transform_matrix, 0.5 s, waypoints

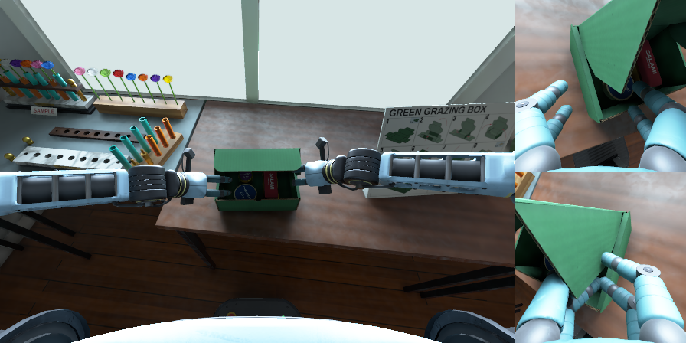R 484 -123 114, 44 44 -78, 30 -89 -33, 0, tips 19 -5 131, 19 8 129, -19 4 130, -19 -5 130. L 452 128 112, 48 -41 -78, -27 -91 32, 78, tips 18 47 131, 19 -47 131, -19 -46 131, -19 47 131. Base. Head 0 54. Camera 126 0 633, 59 0 -81, 0 -100 0
right matrix: 0.844 0.303 0.443 0.484 0.088 -0.892 0.443 -0.123 0.529 -0.335 -0.780 0.114; gripper: 0.000; thumb: 0.019 -0.005 0.131; index: 0.019 0.008 0.129; middle: -0.019 0.004 0.130; ring: -0.019 -0.005 0.130
left matrix: 0.836 -0.273 0.476 0.452 -0.062 -0.909 -0.412 0.128 0.545 0.315 -0.777 0.112; gripper: 0.078; thumb: 0.018 0.047 0.131; index: 0.019 -0.047 0.131; middle: -0.019 -0.046 0.131; ring: -0.019 0.047 0.131
base: 0.000 0.000 0.000
head: 0.001 0.942

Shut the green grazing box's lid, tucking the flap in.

right matrix: 0.850 0.303 0.431 0.484 0.092 -0.891 0.445 -0.122 0.519 -0.338 -0.785 0.111; thumb: 0.019 0.026 0.108; index: 0.019 -0.031 0.100; middle: -0.019 -0.033 0.096; ring: -0.019 0.032 0.097
left matrix: 0.859 0.326 0.395 0.436 0.399 -0.909 -0.118 0.203 0.321 0.259 -0.911 0.161; gripper: 0.079; index: 0.019 -0.048 0.131; middle: -0.019 -0.046 0.132; ring: -0.019 0.046 0.132
